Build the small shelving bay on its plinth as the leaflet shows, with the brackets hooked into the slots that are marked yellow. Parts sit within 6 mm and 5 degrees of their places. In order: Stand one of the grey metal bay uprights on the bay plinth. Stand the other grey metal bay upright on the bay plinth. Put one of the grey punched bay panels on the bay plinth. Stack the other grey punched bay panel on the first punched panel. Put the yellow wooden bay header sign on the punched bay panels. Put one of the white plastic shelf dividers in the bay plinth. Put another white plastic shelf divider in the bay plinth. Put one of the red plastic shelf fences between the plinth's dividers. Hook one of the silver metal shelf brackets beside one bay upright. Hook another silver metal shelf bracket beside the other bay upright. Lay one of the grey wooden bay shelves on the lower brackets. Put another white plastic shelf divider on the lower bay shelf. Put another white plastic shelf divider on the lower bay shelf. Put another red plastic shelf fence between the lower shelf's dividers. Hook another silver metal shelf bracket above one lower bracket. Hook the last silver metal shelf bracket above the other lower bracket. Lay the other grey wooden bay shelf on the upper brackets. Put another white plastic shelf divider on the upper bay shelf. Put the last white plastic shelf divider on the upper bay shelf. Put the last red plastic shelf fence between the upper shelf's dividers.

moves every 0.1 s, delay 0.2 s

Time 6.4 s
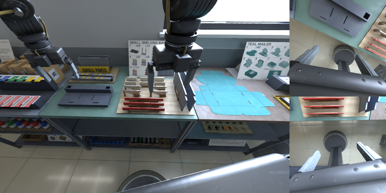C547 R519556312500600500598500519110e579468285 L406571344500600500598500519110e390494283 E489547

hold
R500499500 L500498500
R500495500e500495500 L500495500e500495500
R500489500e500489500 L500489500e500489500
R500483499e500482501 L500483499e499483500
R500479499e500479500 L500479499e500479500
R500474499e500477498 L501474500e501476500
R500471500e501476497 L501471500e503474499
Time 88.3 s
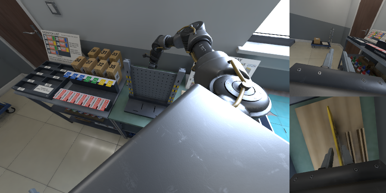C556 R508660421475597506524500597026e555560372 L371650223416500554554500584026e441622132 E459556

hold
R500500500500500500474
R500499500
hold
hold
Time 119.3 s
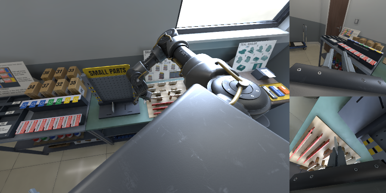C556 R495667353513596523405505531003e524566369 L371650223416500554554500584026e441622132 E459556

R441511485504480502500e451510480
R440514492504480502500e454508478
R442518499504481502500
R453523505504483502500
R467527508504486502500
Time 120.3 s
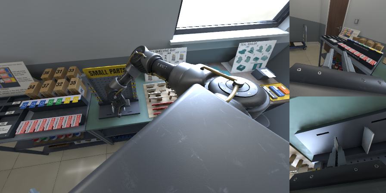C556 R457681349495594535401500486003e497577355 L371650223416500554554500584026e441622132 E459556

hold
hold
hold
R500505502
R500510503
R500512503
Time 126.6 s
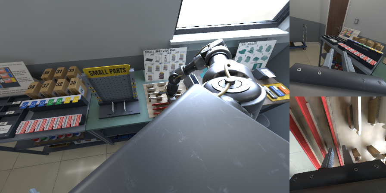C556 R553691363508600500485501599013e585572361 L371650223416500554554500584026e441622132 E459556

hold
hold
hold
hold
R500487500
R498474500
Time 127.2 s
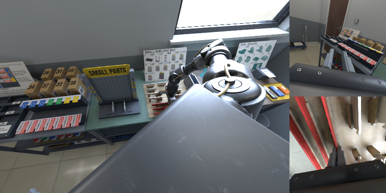C556 R553691363508600500485501599003e585572361 L371650223416500554554500584026e441622132 E459556

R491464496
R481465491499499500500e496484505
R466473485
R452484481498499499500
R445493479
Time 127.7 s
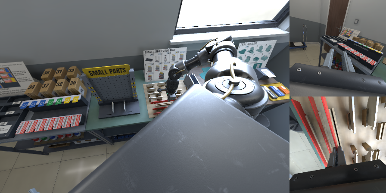C556 R543676359508600500485501599003e585566363 L371650224416500554554500584026e441622132 E459556

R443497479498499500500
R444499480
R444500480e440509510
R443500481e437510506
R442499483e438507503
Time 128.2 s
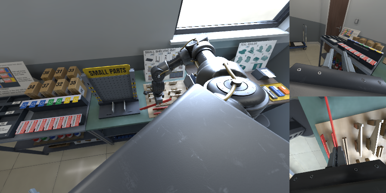C556 R519675350508600498484503599003e559571369 L371650223416500554554500584026e441622132 E459556

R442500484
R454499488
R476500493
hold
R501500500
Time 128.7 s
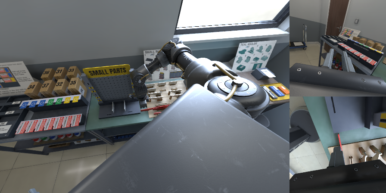C556 R496675343508600498484504599000e536574369 L371650223416500554554500584026e442622132 E459556

R502500500500500500526
R512500502501500501500
R526500504502500503500
R543499506503500505500
R554498508504500506500
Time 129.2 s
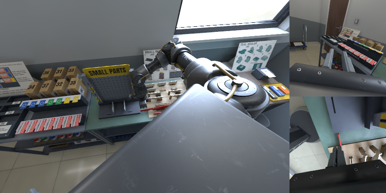C556 R500675344507600499484502599016e541574370 L371650223416500554554500584026e442622132 E459556

R559495510505501505500
R558492510505501504500
R549497509505501503500
R538507507505500502500e544495487
R523510505
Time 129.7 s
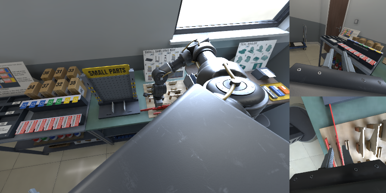C556 R526673348499600507485493599026e573570366 L371650223416500554554500584026e441622132 E459556

R510505503
hold
hold
hold
hold
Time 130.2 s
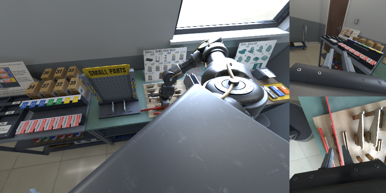C556 R532675349498600510485490598026e580570364 L371650223416500554554500584026e441622132 E459556

hold
R500511501
R501520502
R502524502
R501520503
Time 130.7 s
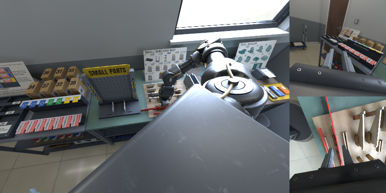C556 R532679350498600509485490598026e579572364 L371650223416500554554500584026e441622132 E459556

R501516502
R500512501
R500507500
hold
hold
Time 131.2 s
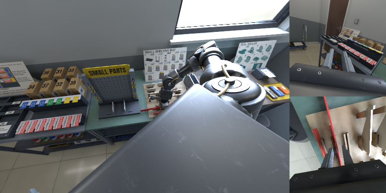C556 R533687351498600509485490598026e578576363 L371650223416500554554500584026e441622132 E459556

R500500500500500500474
hold
hold
hold
hold
hold
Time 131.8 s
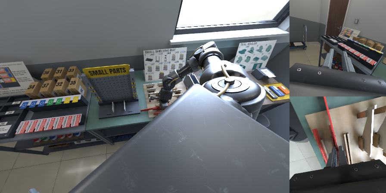C556 R533687351498600509485490598003e578576363 L371650223416500554554500584026e441622132 E459556

hold
hold
R500487500
R498475500
R491467498499500501500
R482470494497500501500e492486507
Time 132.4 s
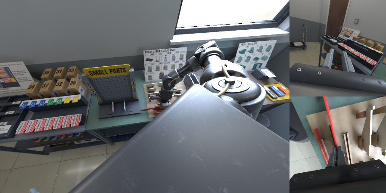C556 R533682351498600510485490598003e579573363 L371650223416500554554500584026e441622132 E459556

R467481490496500502500e474494511
R453494488495500503500e460504512
R445503486495500503500e451511511
R443506487496500503500e450513508
R443506487497500504500e450512505
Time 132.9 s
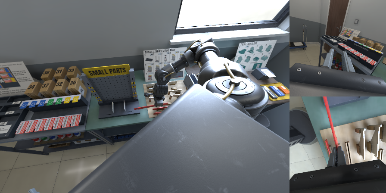C556 R516675346494600503485496599003e566572368 L371650223416500554554500584026e441622132 E459556

R444505487497500504500
R444502488497500504500
R443501489498500503500
R443500491499500503500
R443499492499500503500
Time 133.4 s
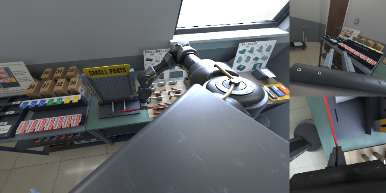C556 R485677340488599498485500599003e542578369 L371650223416500554554500584026e441622132 E459556

R444498494499500503500e454502492
R445500497500500503500e455502490
R454508502e464506489
R467515506500500502500e476510490
R482513506
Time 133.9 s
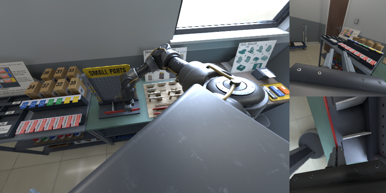C556 R461678338485599497485501599003e520580365 L371650224416500554554500584026e441622132 E459556

hold
hold
hold
hold
hold
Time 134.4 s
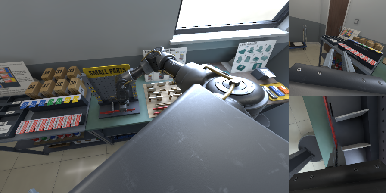C556 R456680340483599497485501599003e516582363 L371650224416500554554500584026e441622132 E459556

R501503503501501500500
hold
hold
R502503503500500500500
hold
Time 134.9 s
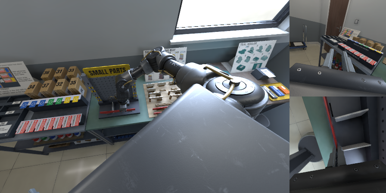C556 R456680340483599497486500599003e516582363 L371650224416500554554500584026e441622132 E459556

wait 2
R497507500501500497500
R493511497501500495500
R493514496501500495500
R497517496500500496500
R500519497
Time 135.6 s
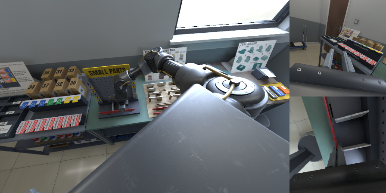C556 R453681339488599500486498599003e510582361 L371650224416500554554500584026e440622133 E459556

R502521497498500499510
R503521497497500500507
hold
hold
hold
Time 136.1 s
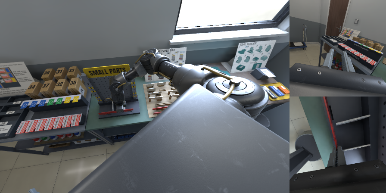C556 R452681339488599501485497599009e508583361 L371650224416500554554500584026e440622133 E459556

hold
R507519501
hold
hold
hold
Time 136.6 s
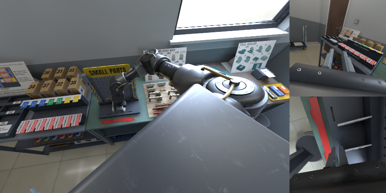C556 R451682339487599501486497599010e508583361 L371650224416500554554500584026e441622133 E459556

R508516502
R508514502
R507511502
R506509502
R505506502
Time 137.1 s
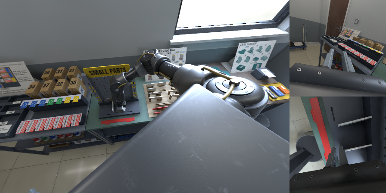C556 R452681339487599501486498599009e509583361 L371650224416500554554500584026e441622133 E459556

R505504502
R504504502
hold
hold
R505503502
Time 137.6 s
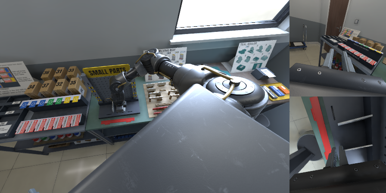C556 R452681338489599499486499599009e509582360 L371649224416500554554500584026e441622132 E459556

R508502503
R510501503
R511501503
R511501503
R510501502
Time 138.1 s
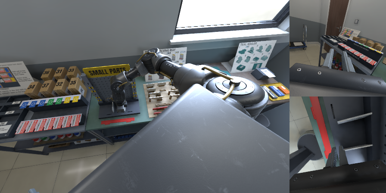C556 R454680338489599499486500599010e512582361 L371649224416500554554500584026e441622132 E459556

hold
hold
R502499500
R502496500
R501492500
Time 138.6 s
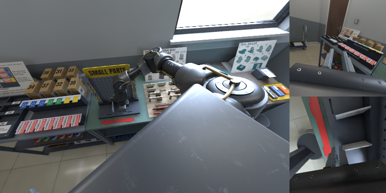C556 R457680338489599499486500599010e513582362 L371649224416500554554500584026e441622132 E459556

R501489498
R500485497
R500484497e498488503
R501489498
hold
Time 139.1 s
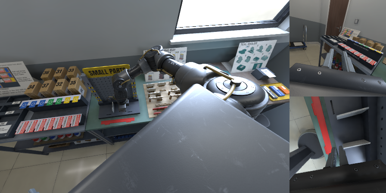C556 R457675338489599499486500599010e514578363 L371649223416500554554500584026e441622132 E459556

hold
R500500500
hold
R498505493500501499523
R497515482499501496500
R496525473500502494500
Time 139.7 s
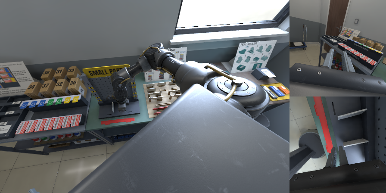C556 R458673337489599499486500599010e513578363 L371650223416500554554500584026e441622132 E459556

R495529471501502492500
R496524477502502493500
R499513487
hold
hold
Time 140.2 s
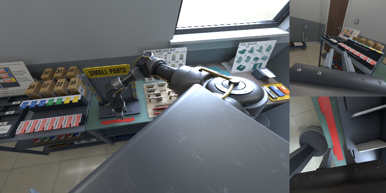C556 R456684326499600500489500599033e502586354 L371650224416500554554500584026e441622132 E459556

hold
hold
hold
hold
hold
